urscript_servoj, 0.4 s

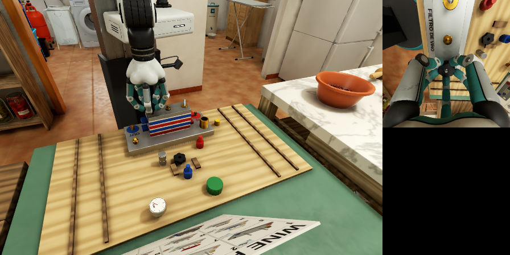R joints 23 25 129 0 26 42, 428 -157 148, 0 0 -100, 42 -91 0, 32, tips 0 -23 146, 22 -7 146, 14 20 146, -14 19 146, -23 -8 146. Torso joints 754. Base. Camera 914 -370 481, -61 48 -63, 60 80 3
servoj([0.4043, 0.4382, 2.2430, -0.0044, 0.4603, 0.7398])
rq_move(204)
set_thumb([0.000, -0.023, 0.146])
set_index([0.022, -0.007, 0.146])
set_middle([0.014, 0.020, 0.146])
set_ring([-0.014, 0.019, 0.146])
set_little([-0.023, -0.008, 0.146])
set_torso([0.754])
set_base([0.000, 0.000, 0.0000])

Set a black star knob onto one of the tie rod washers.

servoj([0.4018, 0.4424, 2.2466, -0.0133, 0.4484, 1.6226])
rq_move(228)
set_thumb([0.000, -0.011, 0.141])
set_index([0.008, -0.001, 0.139])
set_middle([0.005, 0.006, 0.138])
set_ring([-0.005, 0.006, 0.139])
set_little([-0.008, -0.005, 0.138])
